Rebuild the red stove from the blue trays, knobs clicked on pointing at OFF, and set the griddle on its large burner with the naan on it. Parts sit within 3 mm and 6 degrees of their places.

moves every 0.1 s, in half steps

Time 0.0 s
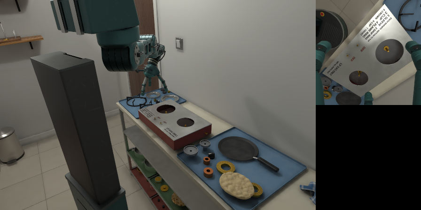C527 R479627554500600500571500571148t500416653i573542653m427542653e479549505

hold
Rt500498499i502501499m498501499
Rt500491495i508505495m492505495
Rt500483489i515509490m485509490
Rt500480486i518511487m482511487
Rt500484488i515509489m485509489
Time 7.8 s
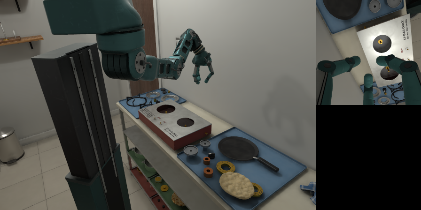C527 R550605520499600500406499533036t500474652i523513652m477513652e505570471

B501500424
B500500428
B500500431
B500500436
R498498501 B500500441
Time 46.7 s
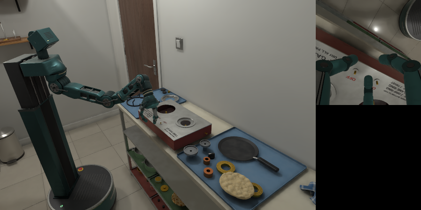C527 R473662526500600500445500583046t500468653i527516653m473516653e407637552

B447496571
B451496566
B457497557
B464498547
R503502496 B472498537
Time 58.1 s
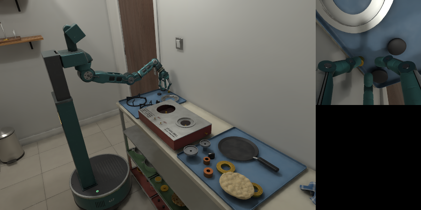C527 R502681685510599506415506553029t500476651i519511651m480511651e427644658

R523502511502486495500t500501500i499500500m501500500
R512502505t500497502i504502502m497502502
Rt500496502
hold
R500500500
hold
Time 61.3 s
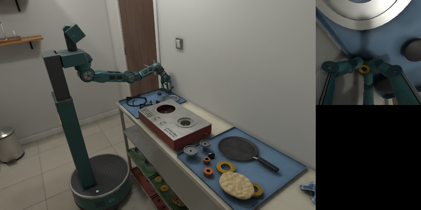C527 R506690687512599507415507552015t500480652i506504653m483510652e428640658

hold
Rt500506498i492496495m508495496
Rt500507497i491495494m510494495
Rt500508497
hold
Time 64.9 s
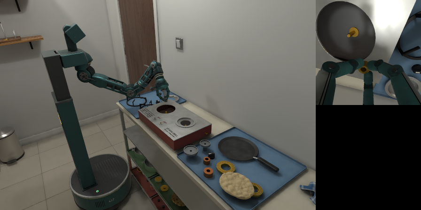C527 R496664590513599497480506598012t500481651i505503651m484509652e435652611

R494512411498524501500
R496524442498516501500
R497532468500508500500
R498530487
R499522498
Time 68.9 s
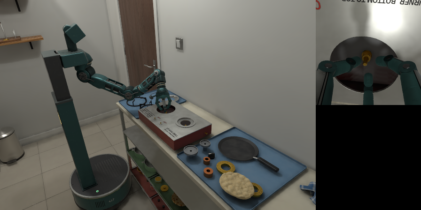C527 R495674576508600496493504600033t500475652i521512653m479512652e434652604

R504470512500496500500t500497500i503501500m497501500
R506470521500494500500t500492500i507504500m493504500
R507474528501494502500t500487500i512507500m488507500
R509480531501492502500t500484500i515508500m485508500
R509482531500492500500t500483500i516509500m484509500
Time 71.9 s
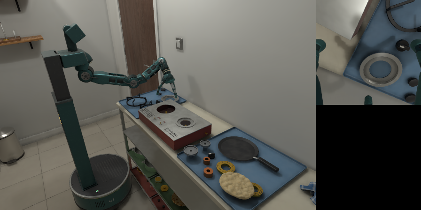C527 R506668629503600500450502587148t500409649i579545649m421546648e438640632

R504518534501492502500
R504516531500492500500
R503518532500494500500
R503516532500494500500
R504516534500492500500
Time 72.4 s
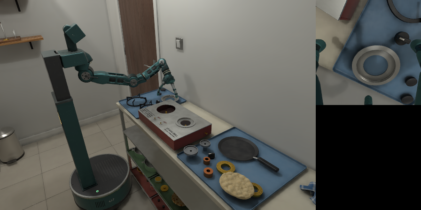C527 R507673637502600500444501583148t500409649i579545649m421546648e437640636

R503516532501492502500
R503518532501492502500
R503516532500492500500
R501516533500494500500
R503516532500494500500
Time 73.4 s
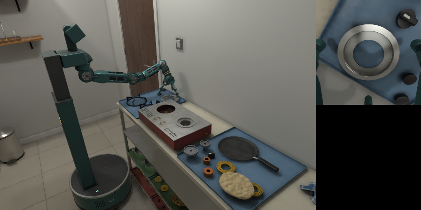C527 R508680651500600500436500576148t500409649i579545649m421546648e436638643

hold
R499506498
R499514498
R500524500
R500530500
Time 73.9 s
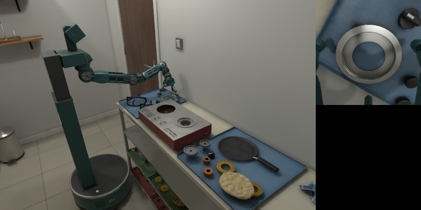C527 R508684651500600500436500577148t500409649i579545649m421546648e436639643

R500534500
R500532500
R499524498
R500514500
R500506500
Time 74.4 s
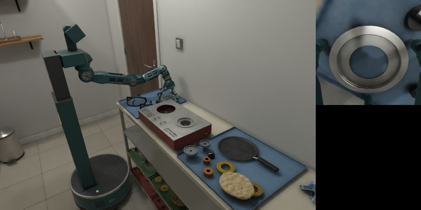C527 R508690651500600500436500577148t500409649i579545649m421546648e435642643

hold
Rt500504502i497498502m502499502
Rt500506503i495497503m504498503
Rm505497503
Rt500503502i496497502m506497503
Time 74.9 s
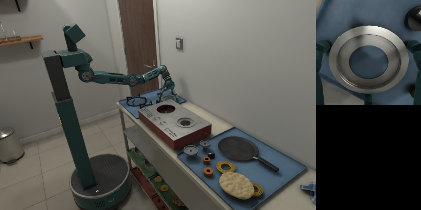C527 R508690651501600500436500577148t500414651i574543652m425543651e435642643

Ri496498501m505497502
Rt500502501m504498501
Rt500504500i495497500m505497500
Rt500505500i499500500m501500500
hold
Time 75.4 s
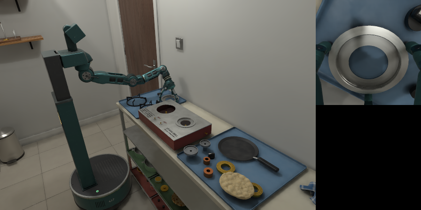C527 R508690651501600500436500577148t500418652i572542651m428541652e435642643

Rt500505503i490494504m510494504
Rt500511504i480488505m520489505
Rt500517504i473485505m526485505
Rt500517504
Ri475486505
R500500500501500502500
hold
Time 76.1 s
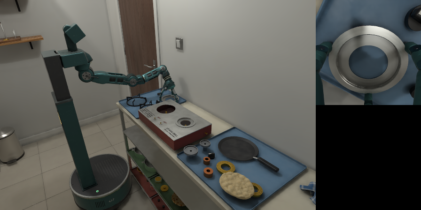C527 R508690651500600500436500577145t500419653i570540652m430540653e435641643

hold
R500494500
R500482496
R500460487
R496442473500502500500
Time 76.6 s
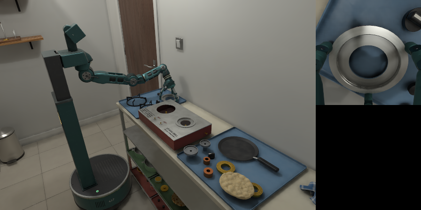C527 R508686650500600500436500577145t500419653i570540652m430540653e435641642

R492426457500506500500
R490422440500508500500
R491424428500508500500
R488436423498508501500
R486454413498510501500
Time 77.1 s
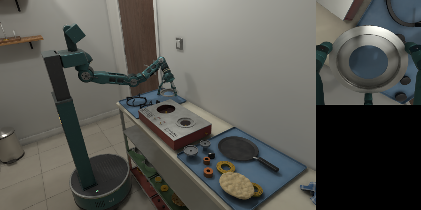C527 R506667634500600500441500581145t500419653i570540652m430540653e438640635

R484472405500512500500
R485488398500512500500
R486496395498514501500i474487505m525487505
R485500394499514503500i474487505m525487505
R483500394498514501500i474487505m525487505
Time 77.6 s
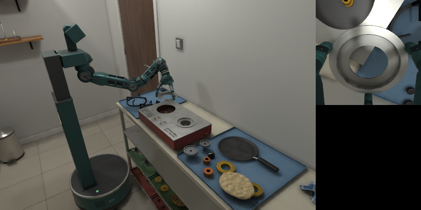C527 R502664607500600500451500587145t500419653i570540652m430540653e439643620

R483500394500514500500i474487505m525487505
R484500396500514500500i474487505m525487505
R486502400498514501500i474487505m525487505
R486504409498512501500i474487505m525487505
R490502431498510501500i474487505m525487505
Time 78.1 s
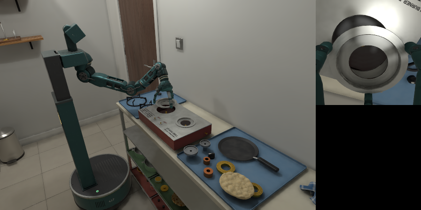C527 R498664580499600499462500592145t500419653i570540652m430540653e438644604

R494502456i474487504m525487504
R496500479499502498500i474487504m525487504
Ri474487505m525487505
Ri474487505m525487505
Ri474487505m525487505
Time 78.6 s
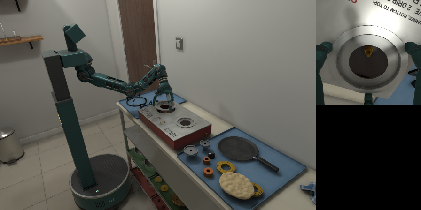C527 R497665574500600499464501593145t500419653i570540652m430540653e437644601

Ri474487505m525487505
R500502500i474487505m525487505
R500504500i474487505m525487505
R500506500i474487505m526487505
R500510500i474487505m526487505
R501512502i474487505m526487505
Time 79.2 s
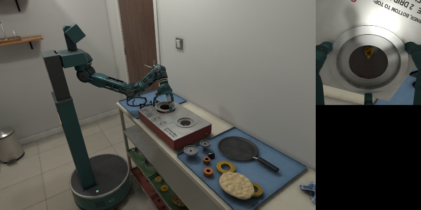C527 R497667574500600499464501593145t500419653i570540652m430540653e437645601

R501512502t500516503i474487504m526487504
R500512500i474487504m526487504
R498512501i474488505m525487505
R498510501i474488505m525488505
R500506500i474488505m525488505
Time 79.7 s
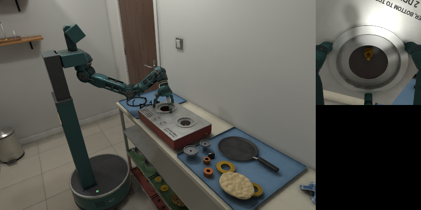C527 R497670575500600499464501593145t500419653i570540652m430540653e436647601

R500502500i474488505m526487505
R500500500t500512503i480491504m519491504
Rt500504501i493497502m506497502
Rt500499500i501500500m499500500
Rt500499500i501501500m499501500
Rt500498500i501501500m499501500
Rt500498500i501501500m498501500
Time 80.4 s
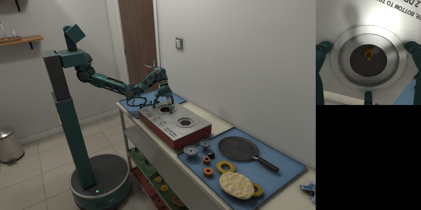C527 R497670575500600499464501593148t500416653i572542652m428542652e436648601

Rt500496499i504502499m497502499
Rt500497498
Rm498501499
hold
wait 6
R500498500
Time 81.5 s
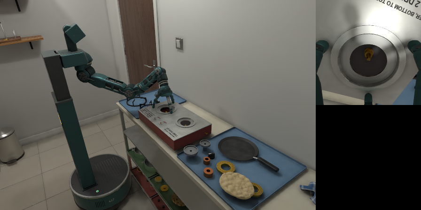C527 R497670575500600499464501593148t500413651i575544651m425543651e436647601

R500490500e500488500
R500476500e500476500
R500464500e500464500
R498456501e500458500
R498446501e502450499
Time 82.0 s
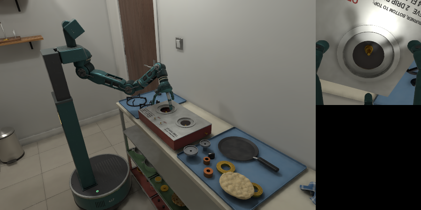C527 R497661575500600499464501593148t500413651i575544651m425543651e436640601

R500446500e502448499
R500448500e502450499
R500454500e502454499
R500460500e500458500
R500456500e500456500
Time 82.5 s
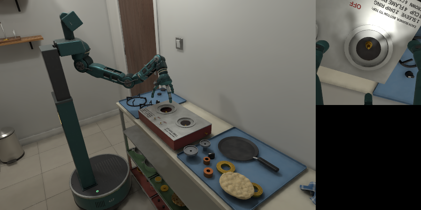C527 R497649575500600499464501593148t500413651i575544651m425543651e437628601

R500454500e500454500
R500456500e500456500
R500458500e500458500
R500460500e500458500
R500458500e500456500
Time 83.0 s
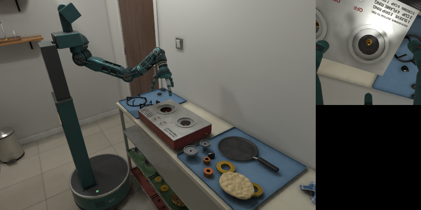C527 R498637574500600499464501593148t500413651i575544651m425543651e437616601

R498456501e500456500
R498454501e500456500
R500456500e500456500
R500462500e500458500
R500474500e498468501
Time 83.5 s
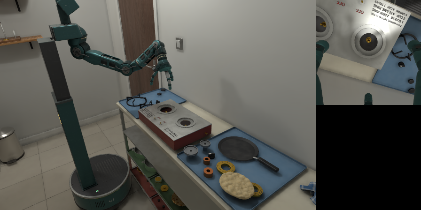C527 R497626574500600499464501593148t500413651i575544651m425543651e436605601

R500488500
hold
hold
hold
hold
R499498503t500502501i498499501m501499501
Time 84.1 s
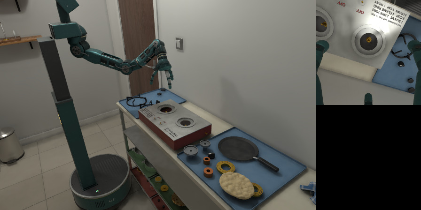C527 R497625574500600499464501593148t500413651i575544651m425543651e436603601

R494504514500498500500t500501501i499499501
R488514530500492500500m501500500
R481528556500486500500
R474538578500480500500
R469544591501476502500
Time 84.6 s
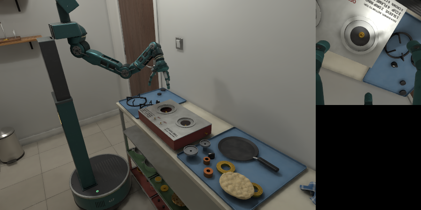C527 R493632588500600499453501588148t500414652i574543652m426543652e432612607

R467546595501476502500
R468548597500474500500
R468548597500472500500
R468548597501472502500
R465548596503472501500
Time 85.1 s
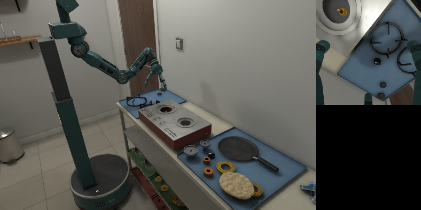C527 R484644613500600499433501574148t500414652i574543652m426543651e422627621

R466548597503472501500
R468546597500470500500
R468546597500470500500
R467548595501470502500
R467548595503468501500
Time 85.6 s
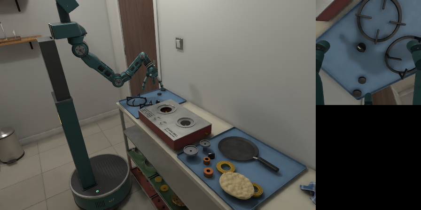C527 R475657639500600499415500553148t500414652i574543652m426543651e410636631

R468548597502468499500
R468546597502468499500
R467548595501470502500
R468546592501470502500
R471542586500472500500
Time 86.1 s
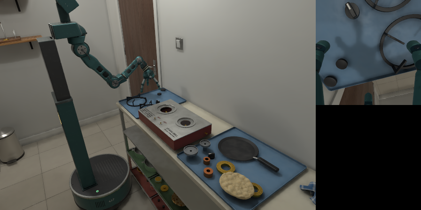C527 R466670664500600499404500527148t500414652i574543652m426543651e399641638

R478532564502478499500
R485520541502486499500
R492508520
R498502505
hold
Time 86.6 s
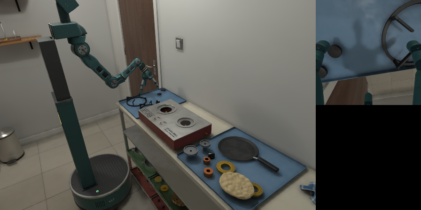C527 R463673672500600500402500519148t500414652i574543652m426543651e396642641

hold
hold
B494500497
B485500492
B473500489
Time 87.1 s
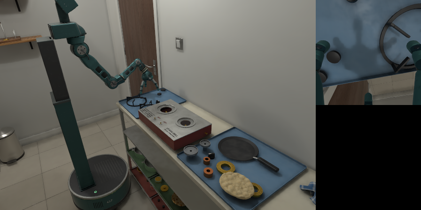C527 R463674666500600500402500522148t500414652i574543652m426543651e394642638

B463500488
B454500485
B446500479
B439500474
R499500498 B435501470
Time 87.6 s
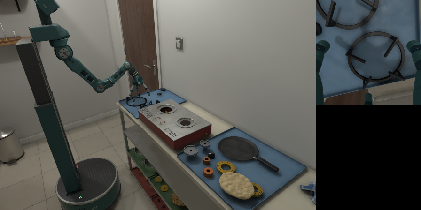C527 R443674643500600500405500530148t500414652i574543652m426543651e374642622

B433501467
B432501466
B432501466
B435501466
B440501469
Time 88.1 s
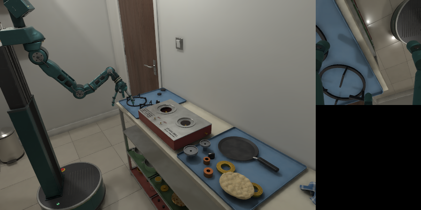C527 R414673614500600500409500542148t500414652i574543652m426543651e344642602

B447500472
B455500476
B464500479
B474500483
R504502503 B485500490
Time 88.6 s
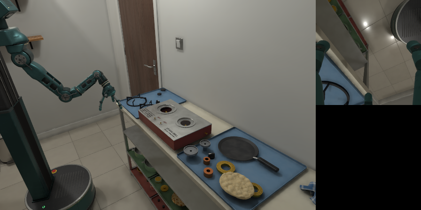C527 R397673599501600500412501548148t500414652i574543652m426543651e324642591

B495499495
B502499493
B507499486
B511499478
B515499470
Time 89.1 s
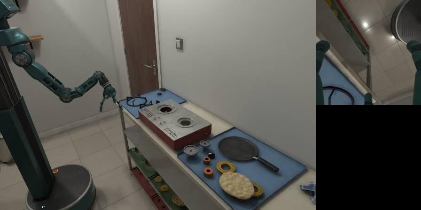C527 R401673593500600500415501552148t500414652i574543652m426543651e326642589

R501500497 B518499463
B521499457
B524498451
B528498444
R501500497 B530498440
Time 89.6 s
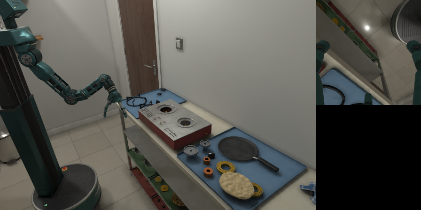C527 R414673568500600500426500567148t500414652i574543652m426543651e339642579

B533498435
B535497430
B537497424
B539497422
B540497420
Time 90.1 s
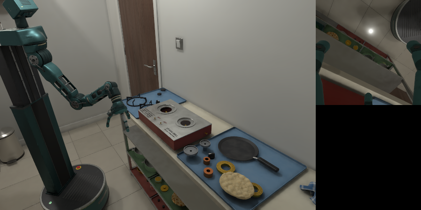C527 R426673528500600500447500585148t500414652i574543652m426543651e356642559

B541496417
R499500498 B541496415
B542496417
B542496417
B541496418
